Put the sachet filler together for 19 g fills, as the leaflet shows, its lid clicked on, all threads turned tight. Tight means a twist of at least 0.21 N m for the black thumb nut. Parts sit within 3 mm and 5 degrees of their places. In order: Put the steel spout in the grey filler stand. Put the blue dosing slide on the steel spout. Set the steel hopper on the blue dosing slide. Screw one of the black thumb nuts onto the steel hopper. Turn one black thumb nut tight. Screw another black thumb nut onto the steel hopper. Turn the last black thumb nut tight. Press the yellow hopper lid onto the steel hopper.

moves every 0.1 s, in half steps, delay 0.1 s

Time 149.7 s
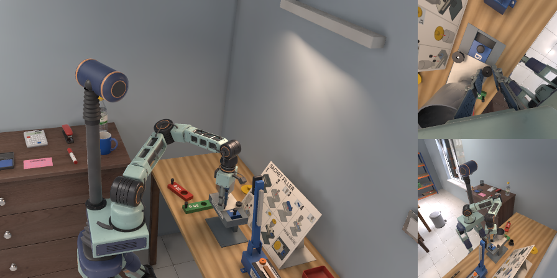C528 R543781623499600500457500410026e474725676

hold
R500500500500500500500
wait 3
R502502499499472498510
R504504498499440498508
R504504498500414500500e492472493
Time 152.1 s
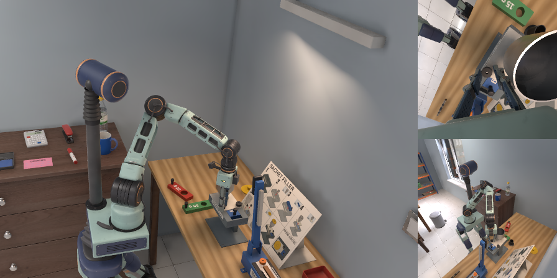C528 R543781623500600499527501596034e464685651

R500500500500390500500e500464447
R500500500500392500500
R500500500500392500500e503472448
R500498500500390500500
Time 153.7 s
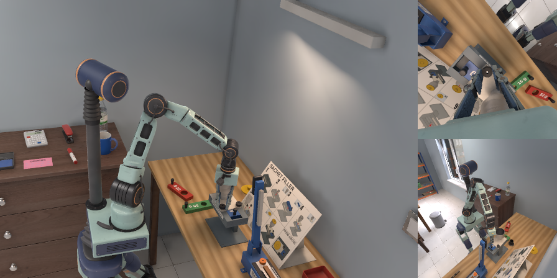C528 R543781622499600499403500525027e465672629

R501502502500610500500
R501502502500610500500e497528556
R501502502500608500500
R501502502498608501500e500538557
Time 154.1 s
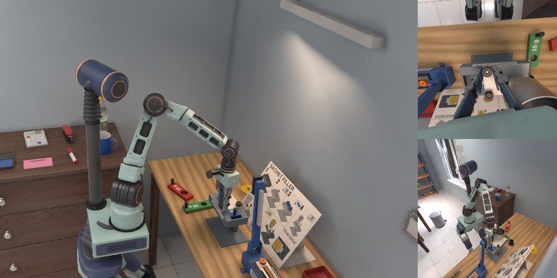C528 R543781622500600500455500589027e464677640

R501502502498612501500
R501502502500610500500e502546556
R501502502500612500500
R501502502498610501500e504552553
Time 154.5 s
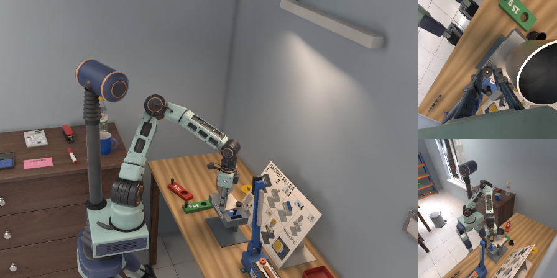C528 R543781622500600500536500593027e464685652

R501504502498608501500
R501504502498610501500e508554547
R501504502498612501500
R501504502498612501500e512556541
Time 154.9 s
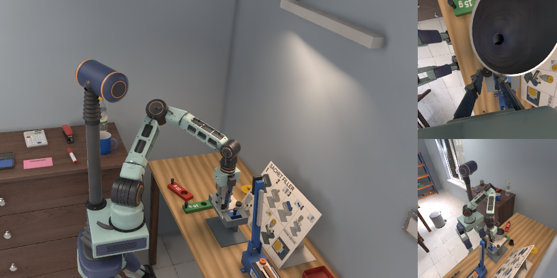C528 R543781622500600500593500537027e466696662

R501504502500610500500
R503504501500610500500e514554531
R503504501500604500500
R503504501500580500500
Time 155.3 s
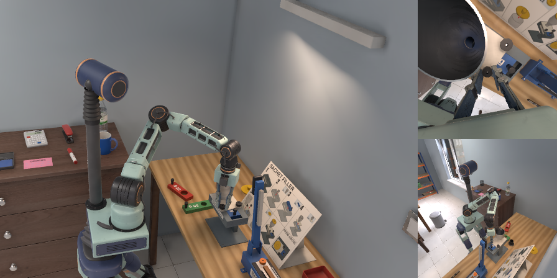C528 R543781623500600500589500455027e468707669

R503504501500550500500
R502504499500540500500e507524510
R502504499500536500500
R502504499500536500500
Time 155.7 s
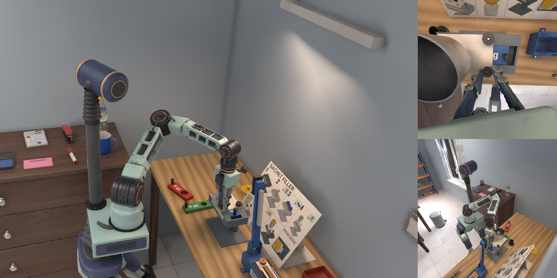C528 R543781623500600500559500419027e470713672

R502504499500540500500
R502504499500566500500e511530510
R502504499500596500500
R504504498498610501500e517546512
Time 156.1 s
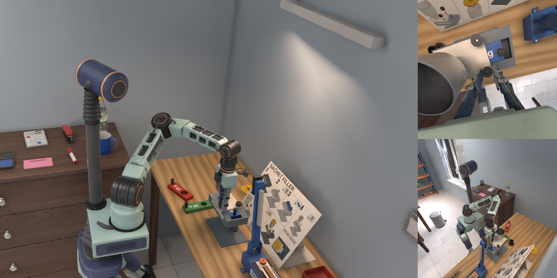C528 R543781623500600500526500403027e471718674

R504504498498602501500
R504504498500564500500
hold
hold
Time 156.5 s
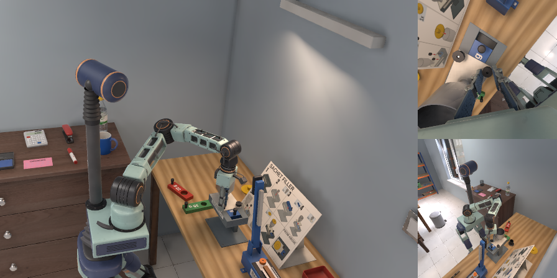C528 R543781623499600500459500409027e474725676

R504504498499500498500
hold
R500500500500500500500
hold
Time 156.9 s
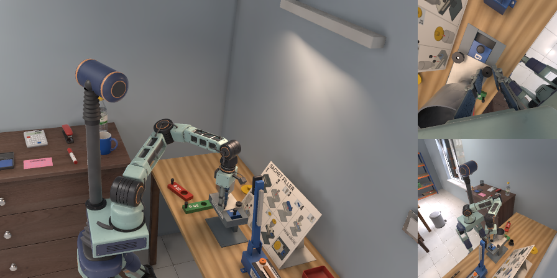C528 R543781623500600500457500410027e474725676

hold
hold
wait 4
R500500500500496500510
R502502499498480501507
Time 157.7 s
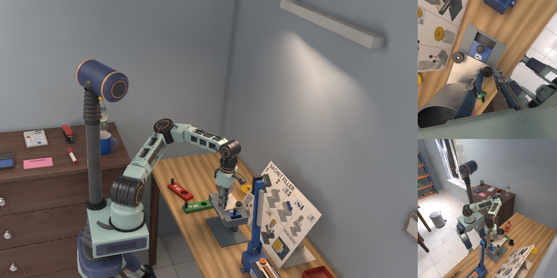C528 R543781623500600500457500410027e474725676

R502504499498458501500
R502504499500428500500e493478494
R499500498500402500500
R499500498500392500500
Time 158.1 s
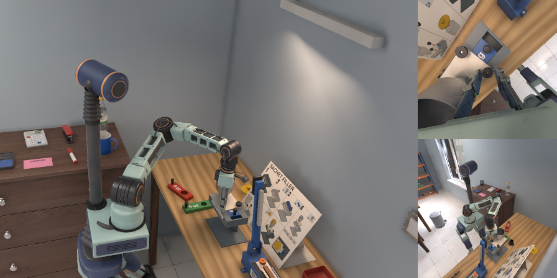C528 R543782623500600499488499401034e473722675

R500500500500390500500e486456484
R501500502500390500500
R501500502500390500500e486454480
R500498500502390499500
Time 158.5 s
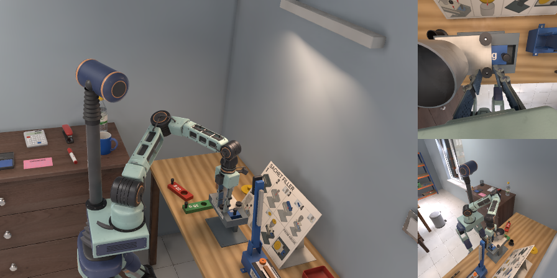C528 R543782623500600499565500424034e469712671

R500498500500392500500e488454475
R498498501500392500500
R500500500500390500500e490452467
R500500500500390500500
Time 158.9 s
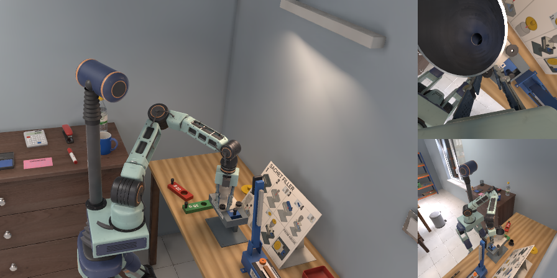C528 R543782623500600499600500498034e467701665

R500500500500390500500e491452460
R500498500500392500500
R500498500500392500500e493454455
R501498502500390500500
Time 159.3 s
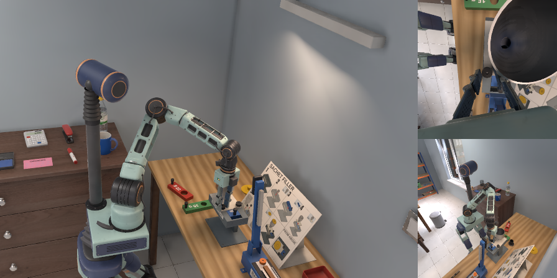C528 R543782623500600499569501572034e465690657

R501500502500388500500e496456449
R500500500500390500500
R496500500500390500500e497462446
R498498501502390499500
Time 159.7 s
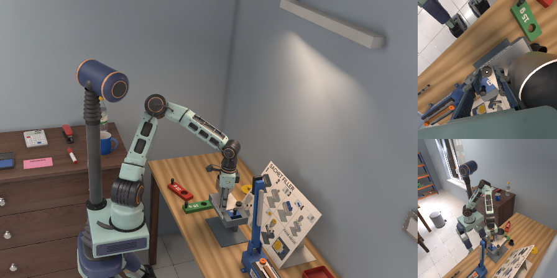C528 R543782623499600499492501600034e464681645

R500498500500388500500e502470446
R500498500500392500500
R500500500500390500500e503478454
R502500499502390499500
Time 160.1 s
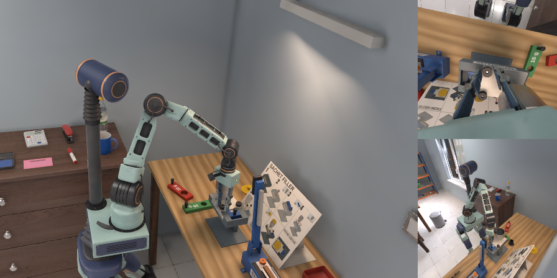C528 R543782623499600499421500561034e465674633

R501500502500400500481
R500498500500458500500
R498500501500518500500e496504511
R501500502499568498500
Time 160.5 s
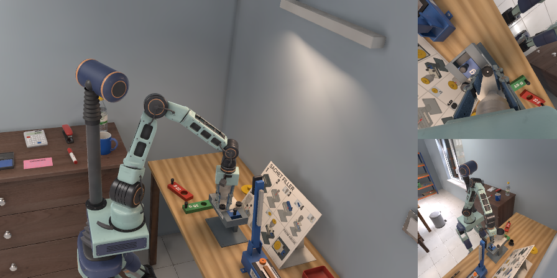C528 R543782623499600499400499503027e466671626

R500500500500598500500e494516540
R500500500500610500500
R500500500500608500500
R500500500500578500500e497520541
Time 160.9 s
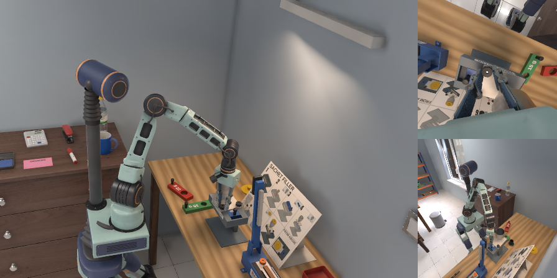C528 R543782623500600500423500563026e465674634

R500500500500550500500
R501502502498538501500
R501502502498536501500
R501502502500536500500
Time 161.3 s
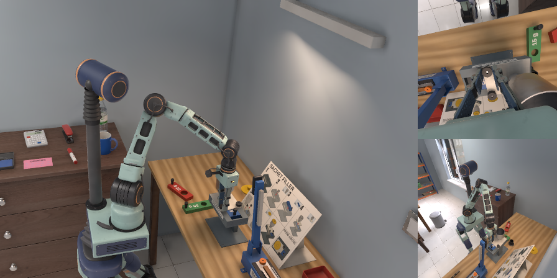C528 R543782622500600500459500591026e464677640

R498502501500542500500
R498502501500568500500e498526538
R498502501500594500500
R498502501498606501500
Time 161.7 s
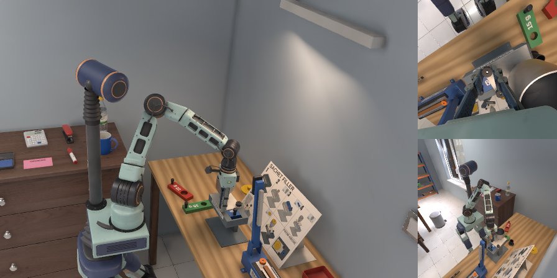C528 R543782622499600500496500600026e464681646

R499502503498604501500e503546554
R499502503500580500500
R499502503500550500500
R501502502500538500500
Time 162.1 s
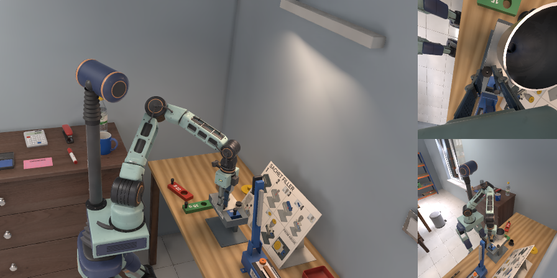C528 R543782622500600500564500577026e465689656

R501502502500536500500
R501502502500536500500e503522521
R501502502500542500500
R501504502500568500500
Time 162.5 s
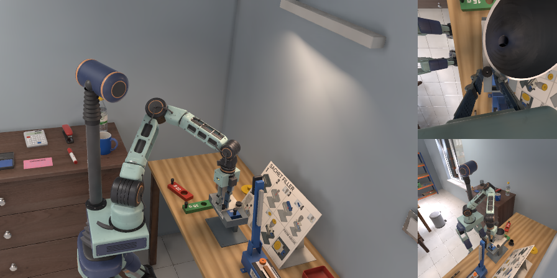C528 R543782622500600500583500556026e465693659

R501504502500594500500e509546535
R501504502500606500500
R501504502498604501500
R501504502500578500500e511542524
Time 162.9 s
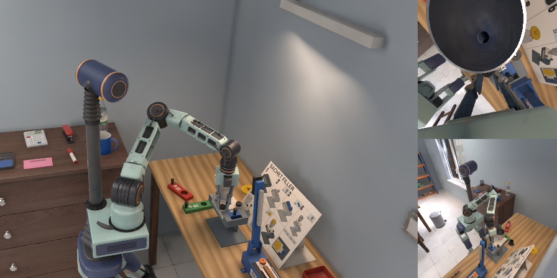C528 R543781622500600500600500495026e467701666

R503504501500550500500
R503504501500540500500
R503504501500538500500
R503504501500536500500
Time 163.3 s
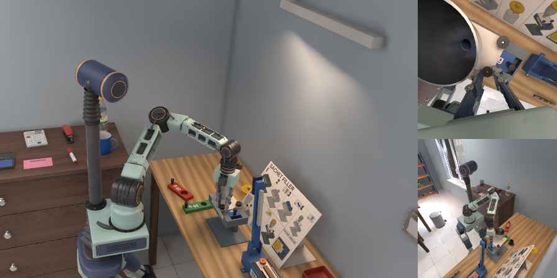C528 R543781623500600499587500450026e468708670

R503504501500540500500
R503504501500568500500e511534515
R503504501500596500500
R503504501500608500500e517550519
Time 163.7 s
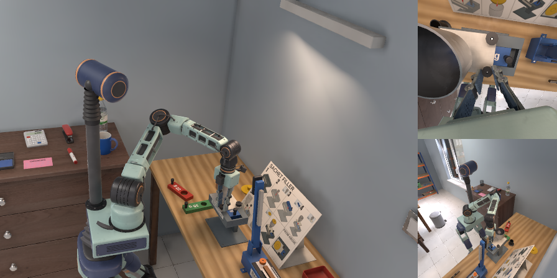C528 R543781623500600499562500422026e469712672

R504504498500612500500
R504504498500610500500
R504504498497606499500e514544511
R500500500500496500500
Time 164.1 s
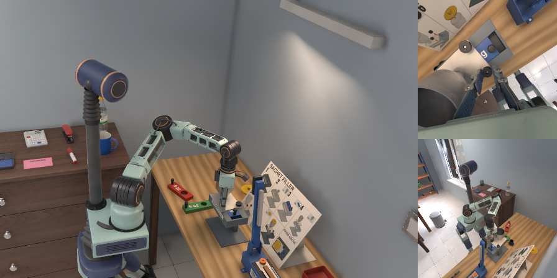C528 R543781623499600500486500401026e473721675

hold
hold
hold
hold
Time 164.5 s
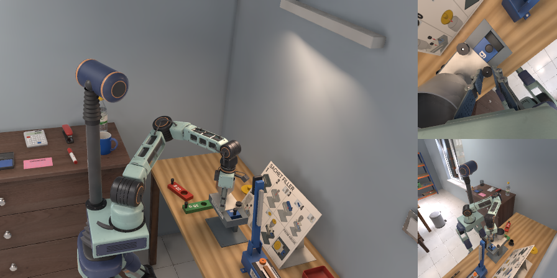C528 R543781623499600500487500401026e472721675

R500500500500502500500
R500500500500506500500
R500500500500510500500
R500500500500512500500
hold
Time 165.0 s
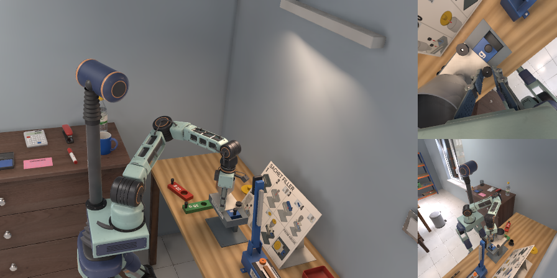C528 R543781623499600500484500401026e472721675

hold
R500500500500504500510
R500500500500504500509
hold
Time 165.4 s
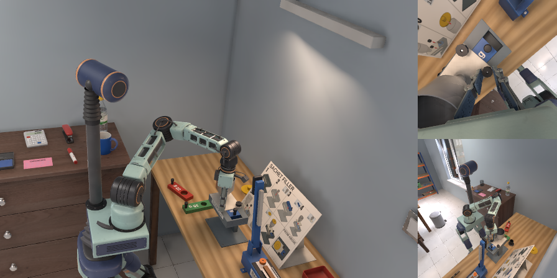C528 R543781623499600500482500402033e472721675

hold
hold
hold
R500484496
R497464488499496498500
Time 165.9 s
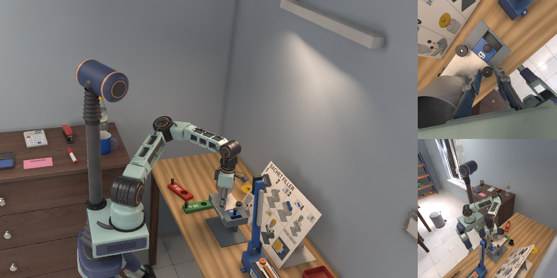C528 R543781623499600500481500402035e473722675

R489446472498486486500e477474497
R486434460498474472500e456468500
R493426470499464463500
R507424490500460461500
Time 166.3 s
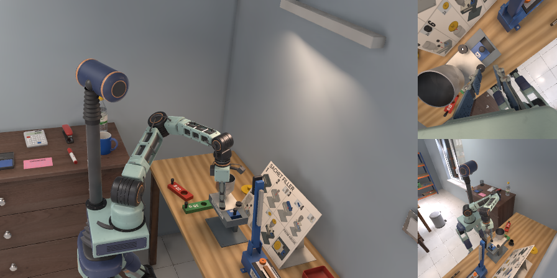C528 R541768616514599500495501400035e468716674

R523424516503458459500
R535424534505460458506
R545434554508464464500e460474490
R549446570509466467510e472482491
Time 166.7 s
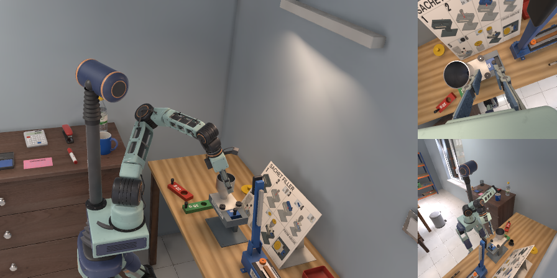C528 R546752621542590511525500403039e454706672

R553458582511470471500e477486493
R550472585512476477504e485492496
R550488591511480482500e492500501
R549500594510484484504e496508506
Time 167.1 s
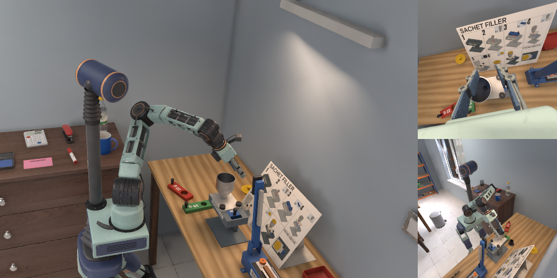C528 R558744639555579528546500411050e449703670

R547514593509486487500e499516512
R543524590507490490503e502524514
R541536589505492491500e504530518
R534546585506494493500e505534520
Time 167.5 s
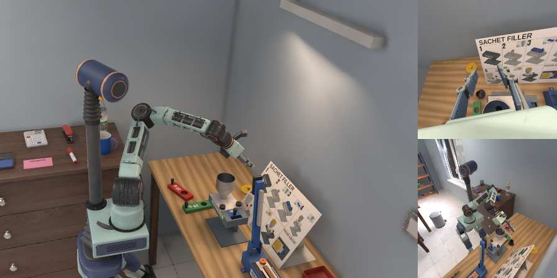C528 R568747659558572537554500416057e449706672

R530556581505494496500e505538520
R529562577505496496500e505542520
R526570576503498497500e505546520
R522574571501498497500e505548520
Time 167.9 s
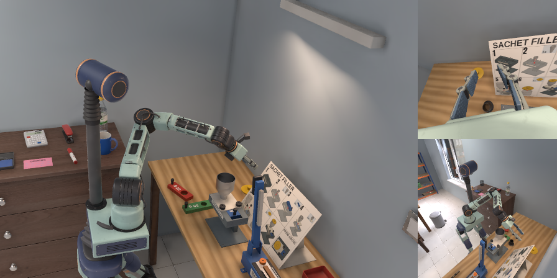C528 R575759676559569542558500418057e451714677

R518580569502498499500e505552520
R515582561e504550518
R513584558502500499500e504556518
R511588559e503558516
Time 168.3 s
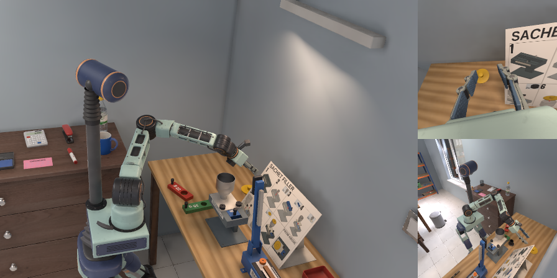C528 R579775691559568543559500419057e452725681

R510592555502500499500e504558514
R508594551e503558512
R505592546e502558510
R504588542e503554507
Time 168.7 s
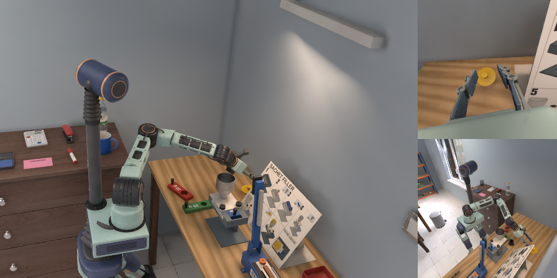C528 R582795703560567544559500419057e453737684

R502574534e504544505
R500558524e503536503
R499532512
hold
